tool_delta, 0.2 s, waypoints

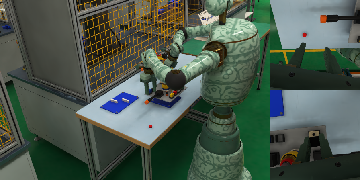R 146 828 1711, -37 90 23, 52 0 85, 21. L 36 780 1381, 0 100 0, 79 0 62, 43. Base. Camera 990, -3 49 87, 100 7 0

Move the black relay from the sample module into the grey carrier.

R508434496498500506479 L500500500500500500500
